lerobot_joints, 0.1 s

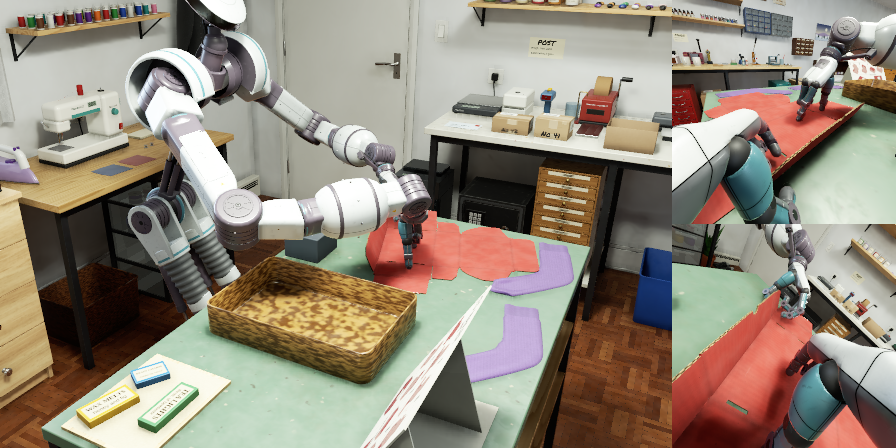R joints 75 36 -58 84 92 -71 -64, 739 -103 21, 8 3 -100, -10 99 2, 75, tips 21 -10 152, 22 116 156, 8 54 93. L joints 41 51 -39 113 69 -40 23, 610 109 14, -10 -58 -81, -92 36 -14, 32, tips 23 -22 137, 24 -94 138, 9 -54 93. Torso joints 498. Base. Camera 1055 -1731 843, -29 87 -41, 95 32 0
{"right_j1.pos": 74.6, "right_j2.pos": 36.3, "right_j3.pos": -58.3, "right_j4.pos": 83.5, "right_j5.pos": 92.1, "right_j6.pos": -71.0, "right_j7.pos": -63.5, "right_grip.pos": 63, "right_thumb_x.pos": 21.5, "right_thumb_y.pos": -10.4, "right_thumb_z.pos": 152.3, "right_index_x.pos": 22.0, "right_index_y.pos": 116.0, "right_index_z.pos": 155.6, "right_middle_x.pos": 8.4, "right_middle_y.pos": 54.4, "right_middle_z.pos": 93.2, "left_j1.pos": 41.4, "left_j2.pos": 51.4, "left_j3.pos": -39.3, "left_j4.pos": 113.3, "left_j5.pos": 69.0, "left_j6.pos": -39.5, "left_j7.pos": 23.4, "left_grip.pos": 27, "left_thumb_x.pos": 23.3, "left_thumb_y.pos": -22.1, "left_thumb_z.pos": 136.5, "left_index_x.pos": 23.7, "left_index_y.pos": -94.1, "left_index_z.pos": 138.4, "left_middle_x.pos": 8.6, "left_middle_y.pos": -54.3, "left_middle_z.pos": 93.0, "t1.pos": 497.7, "forward.pos": 0.0, "left.pos": 0.0, "turn_left.pos": 0.0}

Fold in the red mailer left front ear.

{"right_j1.pos": 74.3, "right_j2.pos": 35.5, "right_j3.pos": -59.6, "right_j4.pos": 82.4, "right_j5.pos": 90.8, "right_j6.pos": -71.1, "right_j7.pos": -63.9, "right_grip.pos": 51, "right_thumb_x.pos": 25.8, "right_thumb_y.pos": -5.2, "right_thumb_z.pos": 152.9, "right_index_x.pos": 27.0, "right_index_y.pos": 114.0, "right_index_z.pos": 156.6, "right_middle_x.pos": 8.8, "right_middle_y.pos": 54.4, "right_middle_z.pos": 93.6, "left_j1.pos": 43.4, "left_j2.pos": 50.6, "left_j3.pos": -39.3, "left_j4.pos": 111.3, "left_j5.pos": 71.0, "left_j6.pos": -40.5, "left_j7.pos": 21.8, "left_grip.pos": 27, "left_thumb_x.pos": 23.2, "left_thumb_y.pos": -22.1, "left_thumb_z.pos": 136.5, "left_index_x.pos": 23.5, "left_index_y.pos": -94.2, "left_index_z.pos": 138.4, "left_middle_x.pos": 8.7, "left_middle_y.pos": -54.7, "left_middle_z.pos": 93.4, "t1.pos": 496.1, "forward.pos": 0.0, "left.pos": 0.0, "turn_left.pos": 0.0}
